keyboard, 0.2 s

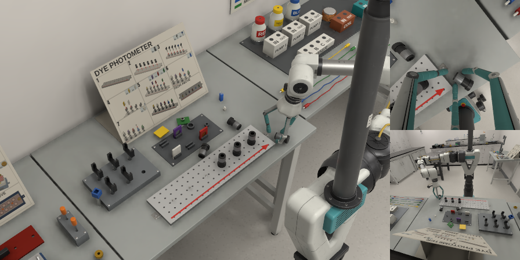R 293 1384 1214, -15 99 8, 87 17 -47, 42, tips 0 -27 199, 24 13 199, -23 14 199. Base. Camera 1406, 0 75 67, 100 0 0

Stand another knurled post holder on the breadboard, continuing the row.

> x1
